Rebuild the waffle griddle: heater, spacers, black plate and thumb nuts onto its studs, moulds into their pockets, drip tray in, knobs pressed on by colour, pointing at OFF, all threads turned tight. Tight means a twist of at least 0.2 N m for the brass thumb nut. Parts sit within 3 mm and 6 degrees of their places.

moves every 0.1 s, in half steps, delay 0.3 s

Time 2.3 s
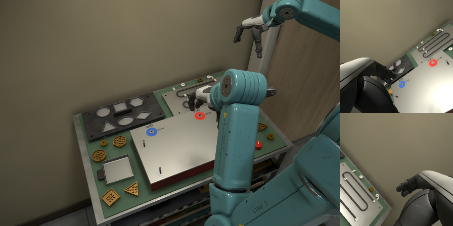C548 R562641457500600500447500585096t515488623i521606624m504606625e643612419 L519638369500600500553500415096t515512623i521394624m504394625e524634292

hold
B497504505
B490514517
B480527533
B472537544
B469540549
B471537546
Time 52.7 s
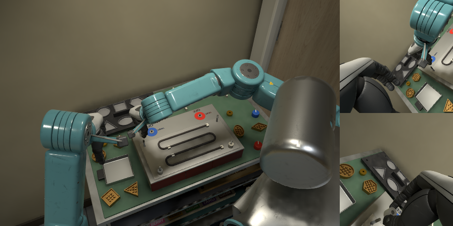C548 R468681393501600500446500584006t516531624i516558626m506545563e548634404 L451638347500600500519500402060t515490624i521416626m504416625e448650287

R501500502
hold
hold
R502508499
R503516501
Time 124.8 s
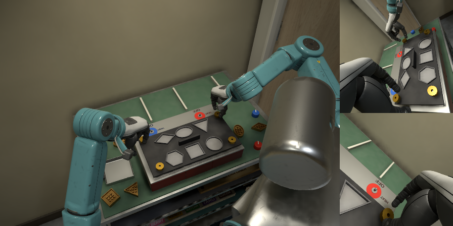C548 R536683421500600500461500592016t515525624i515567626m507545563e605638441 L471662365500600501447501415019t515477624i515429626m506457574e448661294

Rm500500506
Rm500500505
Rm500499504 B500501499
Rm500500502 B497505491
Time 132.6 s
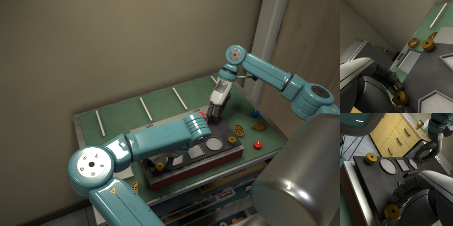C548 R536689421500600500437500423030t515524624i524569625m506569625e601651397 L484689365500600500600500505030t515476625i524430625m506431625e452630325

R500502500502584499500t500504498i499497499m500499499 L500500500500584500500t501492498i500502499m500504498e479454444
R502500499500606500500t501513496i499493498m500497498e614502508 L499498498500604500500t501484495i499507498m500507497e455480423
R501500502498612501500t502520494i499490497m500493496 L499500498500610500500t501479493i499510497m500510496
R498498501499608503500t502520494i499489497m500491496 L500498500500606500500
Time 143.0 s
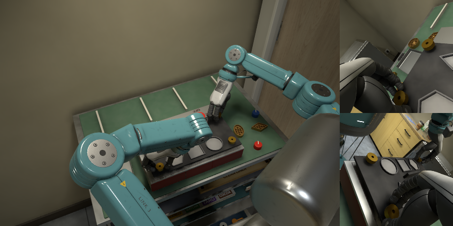C548 R536689420500600500437500422028t515525625i524568625m507568625e601650397 L484689365499600500600501505028t516475624i524432625m506431626e458617323

R501500502502546499500t500505498i499499499m500499499 L498500501500546500500t500501500i500504500m500503500e481492473
R500502500500584500500t501512496i499495498m500495498 L500500500500582500500t501495499i500501500m500501500
R502500499501604502500t502519493i498491497m499492496 L500500500500602500500t501486496i499504499m500504498
R500500500501608502500t502519493i498490497m499491496 L500500500500606500500t501479493i499507497m500507496e434520418
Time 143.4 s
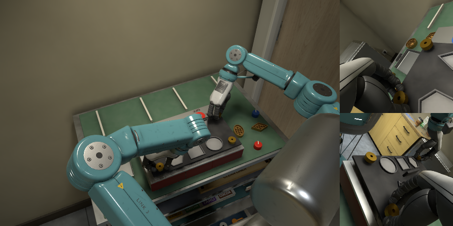C548 R536689421501600501432501427020t515529625i525564626m507565626e602649397 L484689365501600500600499498021t515472625i524436625m506436625e457617322

R498498501501604502500i498490497m499490496 L499500498502602499500t501479493i499508497m500509496
R498498501501598504500t502518494 L497500499502598499500t500479493i499509497e443538406
R498498501501594504500m500491497 L498500501502596499500m499510497
R498498501499594503500t502519494m500492497 L498500501500594500500
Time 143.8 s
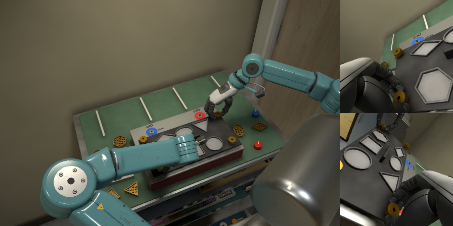C548 R537689421502600501400502491017t515532624i524564625m506564624e623649398 L484689365501600499573499432018t516470624i523437625m506437625e447618310

R499498503499594503500e483486500 L498500501500592500500t501481494e473538429
R499498503501590502500 L498500501500588500500
R499498503501586502500 L498500501500584500500
R499498503501586502500 L498500501499584498500
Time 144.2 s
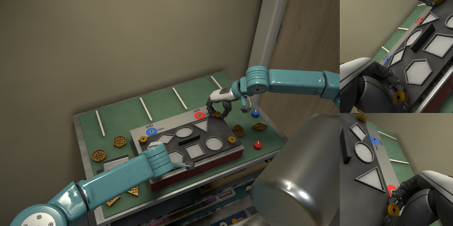C548 R536689420501600501417501556017t515531624i524563625m506563625e629642397 L484689365500600499513499401018t515469624i524437625m506437625e436627291

R499498503501588502500e431482499 L499500503501584497500e493540503
R499498503500588500500e423478495 L499500503502586499500e493554522
R500498504500594500500e412478489 L498500501500594500500e496554545
R501500504500606500500e404484483 L500500500498606501500t499481494
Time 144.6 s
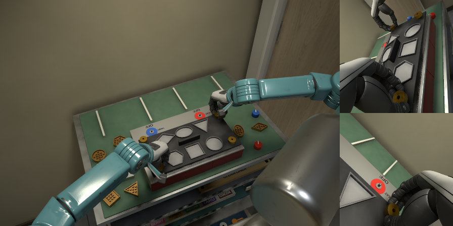C548 R536689420500600500465500594017t515531624i524563625m506563625e621641398 L484689365500600500453500412017t516469624i524437625m505437625e433633284

R501500502501612497500e396480474 L500500500500612500500
R501500502501612497500e395466461 L501500502500612500500
R501498502500582500500e425470467 L501500502500580500500
R503498501500538500500 L501500502500538500500
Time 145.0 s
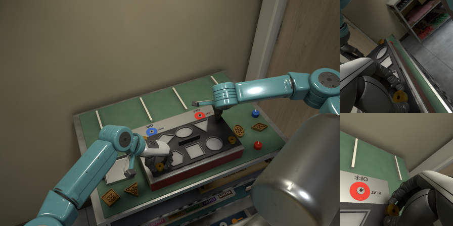C548 R536689420500600500535500594017t515530624i524563625m506563625e603637396 L484689365500600500407500463017t515469624i524437625m505437625e433642292

R503498501500510500500
hold
Rt503518494i499493498m500493497 Lt500483495i499508498m500509496
R503498501497498499500t501508498i499497499m500497499 L503498501500496500500t500492498i499504499m500504498
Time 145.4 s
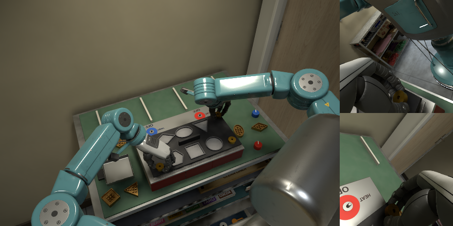C548 R536689421500600501573499569017t514530624i524563625m506563625e588632390 L484689365501600500400501509017t515469624i524437625m505437625e436644305

R503498503497492499500t500499500i500501500m500501500 L503498501501492502500t500501500i500499500m500499500
R503500503497462499500t500499500i500501500 L503500501499462503500
R503500501498422501500t500499500i500502500m500502500 L503500501499420503500t500501500i500498500m500498500
R504500499496398501500t500499500i500503500m500503500e590482521 L502500499500396500500t500501500i500498500m500497500
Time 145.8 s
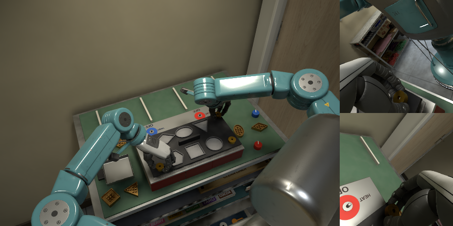C548 R536689421501600501572499569018t514530624i524563625m506563625e588632390 L484689365501600500400501508018t515470624i524437625m505437625e436644305

R504500499497392499500t499499499i500503500m500503500 L501498497502392499500t501503500i500496500m500496500
R502500499497396499500t499499499e593496514 L502498499502398499500i500497500
R500502500498402501500 L500500500501406497500i500499500m500497500
R500502500498408501500t500499500m500501500 L500500500501410497500
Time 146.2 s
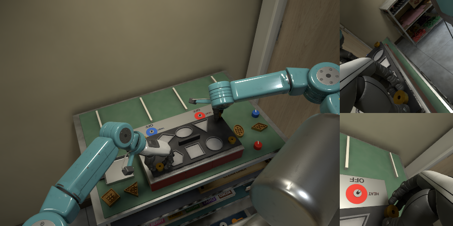C548 R536689421500600500525500597024t515526625i524565625m506566625e600629393 L484689365499600499412499453024t514473625i524434625m505434625e433643294

R502500499498408501500i500501500m500501500e574518504 L500500500500408500500i500500501m501499500
R502500499498408501500m500501500 L500500500500406500500i500499500
R503500501498408501500i500502500 L499498503502406499500
R501502502498410501500t501500500m500501500 L499498503502408499500
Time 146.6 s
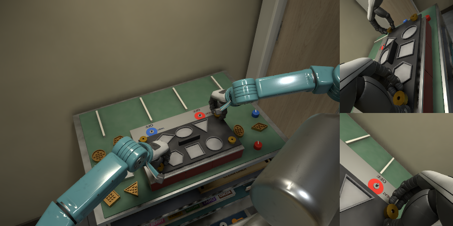C548 R536689421501600500457500590027t514525624i524567625m506567625e618631395 L484689365499600499462499408028t515475624i524432625m505431625e432641284

R501500502501412502500 L501500502502410499500
R498500501501412502500 L501500502500410500500
R498500501500410500500e476566511 L501500502500410500500e541466591
R500502500500402500500 L501500502500402500500
